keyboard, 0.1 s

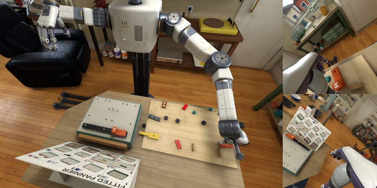R -371 322 570, 0 100 0, -21 0 -98, 96, tips 15 -12 123, 21 106 124, 4 106 125, -13 107 122, -28 104 102. L 466 711 231, 1 99 11, -100 1 1, 59, tips 15 4 124, 15 -97 125, 6 -44 75, -10 -40 66, -22 -39 60. Base. Camera 772, 0 78 62, 100 1 0

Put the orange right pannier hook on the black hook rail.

L> f10 w1 k1 x1 thumb 1 -1 0
